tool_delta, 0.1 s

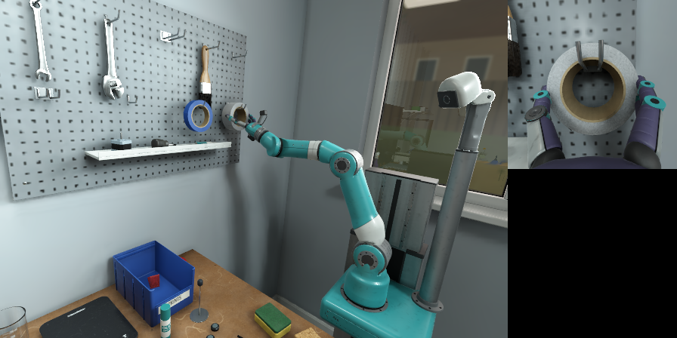R -60 47 1110, -70 -43 57, 63 0 77, 106, tips 0 -62 122, 10 61 123, -10 61 123. Camera 623, 2 23 97, 100 -7 0

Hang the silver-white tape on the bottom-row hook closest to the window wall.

R500500499500500500487t500525505i500478505m500480505
